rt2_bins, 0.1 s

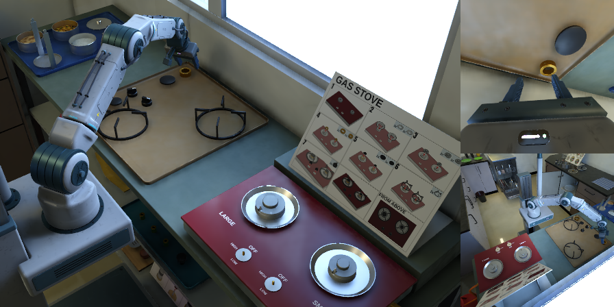R 719 413 77, 40 23 -89, -51 86 0, 59. Base. Camera -189 -1023 1114, 46 60 -66, 79 -61 0

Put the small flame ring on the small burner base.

0 130 135 123 128 127 130 117 128 128 128
